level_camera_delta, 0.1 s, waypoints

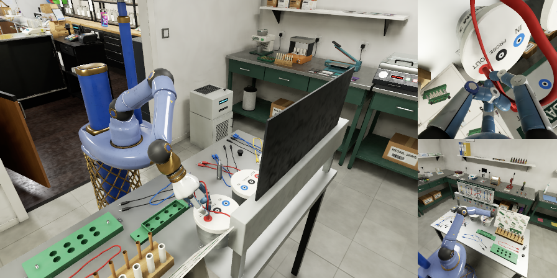R -5 647 616, 54 83 -15, 80 -56 -22, 19, tips 0 28 100, 9 8 145, -9 9 145. Base. Camera 794, 1 51 86, 100 -2 0

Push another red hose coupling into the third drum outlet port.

R503494500499499500482t500500502i490494494m510493494 B500500500
